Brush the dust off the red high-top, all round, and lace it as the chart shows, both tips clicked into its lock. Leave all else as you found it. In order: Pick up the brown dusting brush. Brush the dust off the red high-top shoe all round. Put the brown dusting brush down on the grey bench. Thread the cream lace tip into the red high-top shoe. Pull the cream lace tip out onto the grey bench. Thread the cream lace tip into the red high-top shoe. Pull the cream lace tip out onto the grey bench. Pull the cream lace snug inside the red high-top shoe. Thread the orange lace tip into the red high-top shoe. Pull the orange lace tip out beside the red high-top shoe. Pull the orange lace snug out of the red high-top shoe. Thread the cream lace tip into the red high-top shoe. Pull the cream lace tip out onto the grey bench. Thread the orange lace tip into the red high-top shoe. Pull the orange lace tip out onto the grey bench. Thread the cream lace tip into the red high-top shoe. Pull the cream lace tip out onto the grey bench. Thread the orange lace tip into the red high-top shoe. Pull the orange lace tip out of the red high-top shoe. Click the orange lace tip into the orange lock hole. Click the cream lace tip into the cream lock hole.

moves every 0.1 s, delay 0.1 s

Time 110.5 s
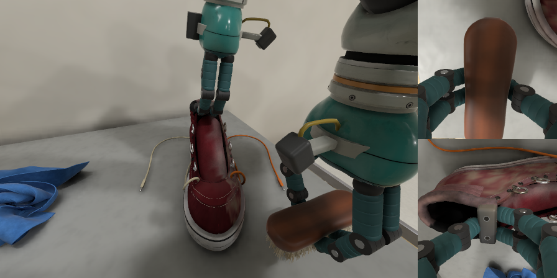C530 R500526330484598511515514402012t500486645i512515646m488514645e581473300 L533545287499600500462499593027t500522645i512479646m488478645e462469277 E488530

L500515500
L500505501
hold
hold
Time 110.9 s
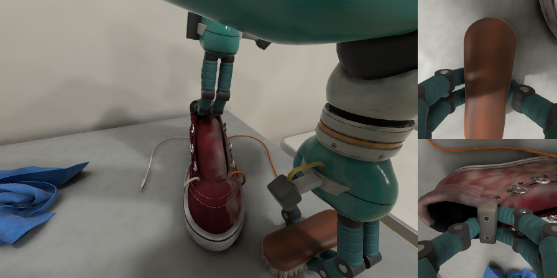C530 R500526330485598511515514402012t500486645i512515646m488514645e581473300 L533555287500600501462499593027t500522645i512479646m488478645e463473276 E488530

hold
L499502500
L500504500
L500506500
L500506500
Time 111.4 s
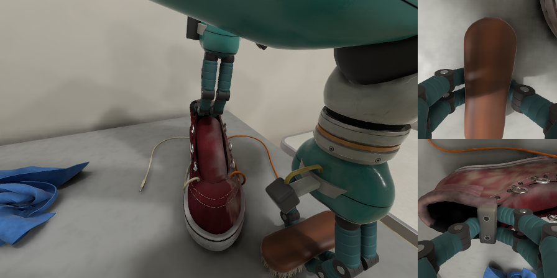C530 R500526330485598511515514402012t500486645i512515646m488514645e581473300 L533556287500600501462499593027t500522645i512479646m488478645e463474276 E488530

L500500500
hold
R500500500
hold
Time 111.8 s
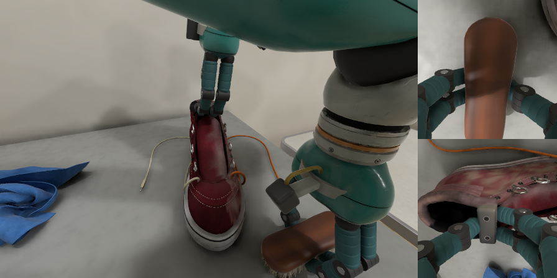C530 R500526330484598511515514402012t500486645i512515646m488514645e581473300 L533556287500600501462499593027t500522645i512479646m488478645e463474276 E488530

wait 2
Lt500481493i500513496m500514496
Lt500498500i500501500m500501500
Lt500501500i500499500m500499500
Lt500503500i500498500m500498500
Lt500503500i500497500m500497500
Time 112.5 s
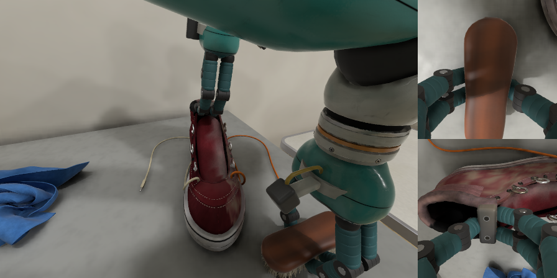C530 R500526330485598511515514402012t500486645i512515646m488514645e581473300 L533556287500600501462499593030t500524646i512477646m488477646e463474276 E488530

Lt500507500i500493500m500493500
Lt500511499i500489500m500489500
Lt500509500
hold
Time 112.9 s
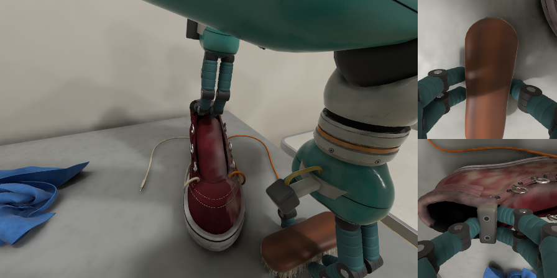C530 R500526330485598511515514402012t500486645i512515646m488514645e581473300 L533556287500600501462499593044t500532645i512470646m488470646e463474276 E488530

Li500497500
hold
Lm500499501
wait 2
Rt500518492i500485494m500486494 L500495500
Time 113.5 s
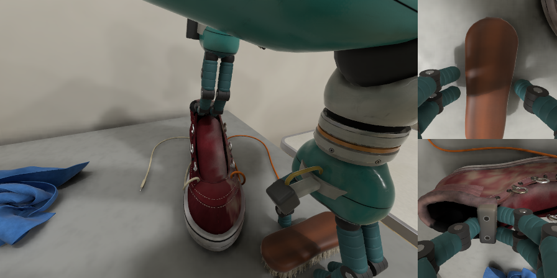C530 R500526330485598511515514402012t500486645i512515646m488514645e581473300 L533556287500600501462499593055t500537645i512464646m488464647e463474276 E488530

Rt500502500i500498500m500498500 L499490500
Rt500499500i500501500m500501500 L499483501
Rt500498500i500502500m500502500 L500479501
Rt500497499i500503499m500503499 L501482500
